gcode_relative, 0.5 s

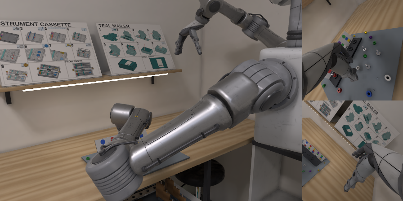R 545 -139 452, 0 0 -100, 100 0 0, 104, tips 9 -10 133, 25 112 135, 7 113 135, -11 113 131. L 579 199 48, 1 -1 -100, -65 76 -2, 11, tips 17 -32 122, 18 -70 123, 7 -47 80, -11 -44 71. Base. Camera -142 835 497, 67 -70 -23, -73 -69 -2

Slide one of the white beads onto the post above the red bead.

T2 G91 G1 X-0.8 Y0.0 Z-12.3
